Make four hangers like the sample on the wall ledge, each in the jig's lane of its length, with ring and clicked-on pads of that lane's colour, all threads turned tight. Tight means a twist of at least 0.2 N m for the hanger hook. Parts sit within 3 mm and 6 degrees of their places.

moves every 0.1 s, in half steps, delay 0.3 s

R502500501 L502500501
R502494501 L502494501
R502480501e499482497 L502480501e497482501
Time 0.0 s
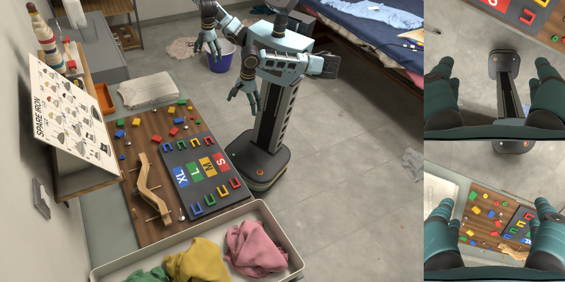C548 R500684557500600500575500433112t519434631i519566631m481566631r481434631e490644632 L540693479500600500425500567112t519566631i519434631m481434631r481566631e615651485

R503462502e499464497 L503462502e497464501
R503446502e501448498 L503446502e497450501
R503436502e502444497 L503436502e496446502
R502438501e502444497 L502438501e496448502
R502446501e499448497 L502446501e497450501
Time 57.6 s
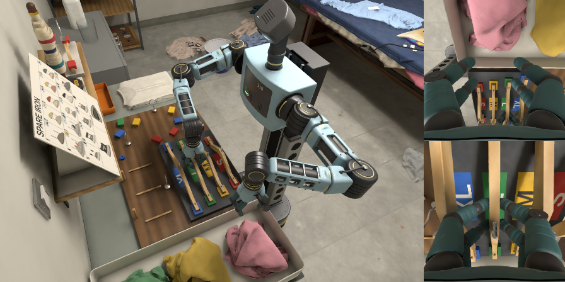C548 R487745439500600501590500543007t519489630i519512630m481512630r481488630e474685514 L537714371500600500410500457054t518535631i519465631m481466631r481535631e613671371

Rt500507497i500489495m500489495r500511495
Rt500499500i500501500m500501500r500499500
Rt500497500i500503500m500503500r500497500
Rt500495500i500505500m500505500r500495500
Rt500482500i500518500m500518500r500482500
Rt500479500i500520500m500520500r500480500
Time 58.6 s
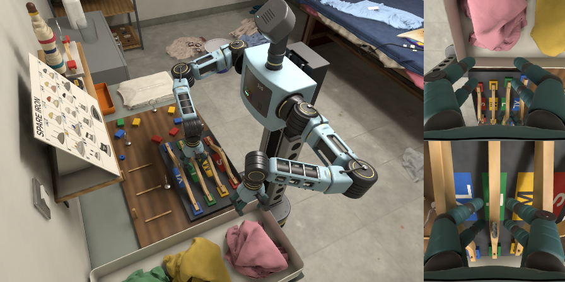C548 R487745439500600500590500543044t519469631i519529631m481529631r481471631e474685515 L537714371500600500410500457054t518535631i519465631m481466631r481535631e613671371

R501480503
R501460503
R501434503
R501418503
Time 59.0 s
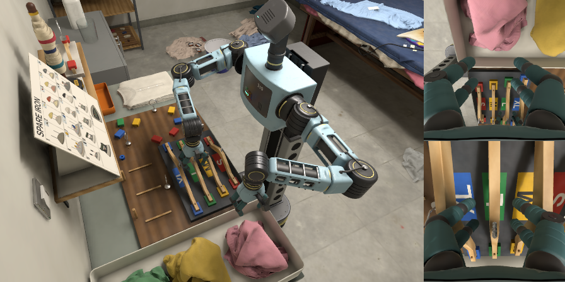C548 R487745439500600500590500543052t519466631i519534631m481534631r481467631e474685515 L537714371500600500410500457054t518535631i519465631m481466631r481535631e613671371

R501422503
R502440501
R503466502
hold
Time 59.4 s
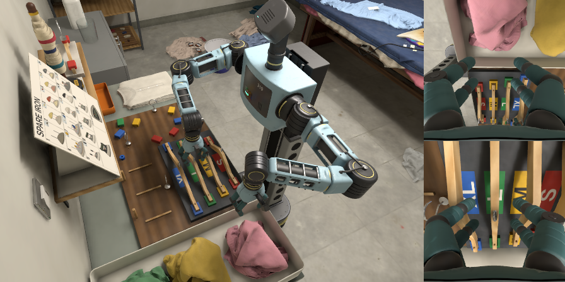C548 R487736439500600500590500543052t519466631i519534631m481534631r481467631e473681515 L537714371500600500410500457054t518535631i519465631m481466631r481535631e613671371

R501494503
R501498503
hold
L501496503
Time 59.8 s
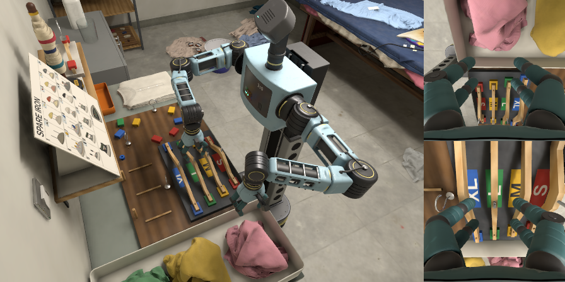C548 R487728439500600500590500543052t519466631i519534631m481534631r481467631e473678514 L537714371500600500410500457054t518535631i519465631m481466631r481535631e613671371

R501490503e502492497 L501488503e498490499
R501472503e502476497 L501472503e498474499
R501454503e501460498 L501454503e498460499
R502442504e501450498 L502440504e498452499
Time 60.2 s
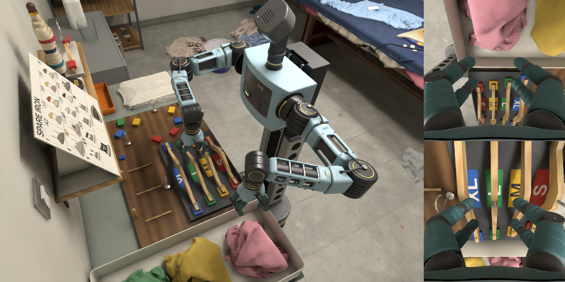C548 R487728439500600500590500543052t519466631i519534631m481534631r481467631e473677514 L537714371500600500410500457054t518535631i519465631m481466631r481535631e613671371

R502442504e501450498 L502442504e498452499
R501448503e501452498 L501448503e498452499
R501456503e501454498 L501456503e498454499
R501468503e501460498 L501468503e500456500
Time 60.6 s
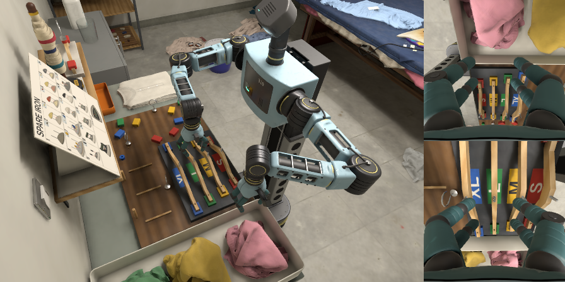C548 R487720439500600500590500543052t519466631i519534631m481534631r481467631e473672514 L537706371500600500410500457054t518535631i519465631m481466631r481535631e612666371

hold
hold
hold
hold
